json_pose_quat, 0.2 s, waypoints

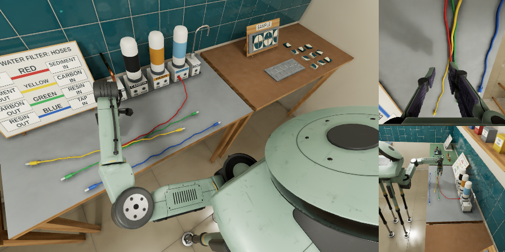R 655 308 935, 1 17 -99, -100 9 0, 30. Base. Camera 195 289 1616, 42 -36 -83, -52 -84 11
{"arm": {"position": [0.655, 0.308, 0.935], "rotation": [0.061, -0.674, 0.734, 0.058], "gripper": 0.030}, "base": [0.000, 0.000, 0.000]}

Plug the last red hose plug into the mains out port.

{"arm": {"position": [0.638, 0.321, 0.937], "rotation": [0.059, -0.705, 0.704, 0.061]}}
